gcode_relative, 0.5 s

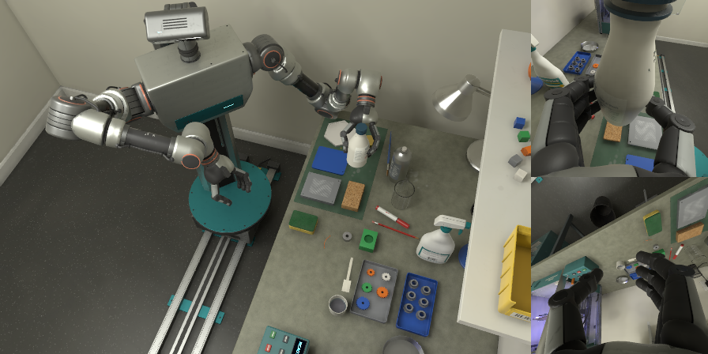R 516 -50 321, 38 23 -89, -40 91 6, 48, tips 0 -34 145, 23 32 147, 0 32 147, -23 32 147. L 524 384 282, 72 -54 -44, -60 -80 0, 59, tips 0 42 145, 23 -32 146, 0 -35 147, -23 -33 147. Base. Camera 1265 -165 1551, -52 15 -84, 41 91 -9

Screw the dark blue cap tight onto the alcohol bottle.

T1 G91 G1 X0.0 Y0.0 Z0.0 A0.0 B0.0 C0.0 S47.7
T2 G91 G1 X-43.1 Y102.0 Z-11.6 A0.2 B0.2 C5.5 S43.8
